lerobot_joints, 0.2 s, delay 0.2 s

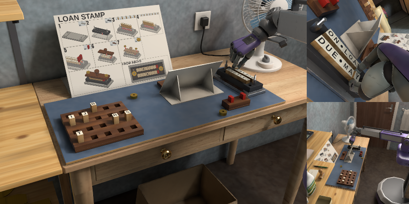R joints 20 81 275 44 -89 -127, 779 -128 66, 28 11 -95, -13 99 8, 0, tips 16 35 122, 16 63 122, 7 33 70, -8 29 65, -17 31 57. Torso joints 635. Base. Camera -160 612 566, 80 -33 -50, -38 -93 1
{"j1.pos": 20.3, "j2.pos": 80.7, "j3.pos": 275.4, "j4.pos": 43.9, "j5.pos": -88.8, "j6.pos": -127.0, "grip.pos": 0, "thumb_x.pos": 15.5, "thumb_y.pos": 35.0, "thumb_z.pos": 121.7, "index_x.pos": 15.7, "index_y.pos": 63.0, "index_z.pos": 122.3, "middle_x.pos": 6.7, "middle_y.pos": 32.7, "middle_z.pos": 70.0, "ring_x.pos": -8.0, "ring_y.pos": 28.7, "ring_z.pos": 64.7, "little_x.pos": -16.6, "little_y.pos": 30.8, "little_z.pos": 56.6, "t1.pos": 634.9, "forward.pos": 0.0, "left.pos": 0.0, "turn_left.pos": 0.0}

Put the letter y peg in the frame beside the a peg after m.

{"j1.pos": 20.3, "j2.pos": 80.6, "j3.pos": 275.7, "j4.pos": 43.8, "j5.pos": -88.7, "j6.pos": -127.1, "grip.pos": 1, "thumb_x.pos": 16.6, "thumb_y.pos": 43.9, "thumb_z.pos": 118.7, "index_x.pos": 17.1, "index_y.pos": 53.3, "index_z.pos": 120.4, "middle_x.pos": 6.7, "middle_y.pos": 32.9, "middle_z.pos": 69.6, "ring_x.pos": -7.7, "ring_y.pos": 29.1, "ring_z.pos": 63.6, "little_x.pos": -15.7, "little_y.pos": 30.9, "little_z.pos": 57.4, "t1.pos": 634.9, "forward.pos": 0.1, "left.pos": 0.1, "turn_left.pos": 0.0}
